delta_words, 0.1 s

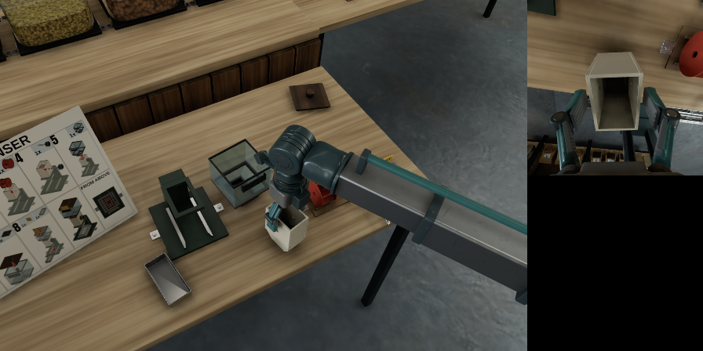R 63 859 544, 0 100 0, 76 0 65, 72. Base. Camera 1750, 1 79 61, 100 -1 0

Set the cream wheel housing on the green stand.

R right 0 close 40 B500500500
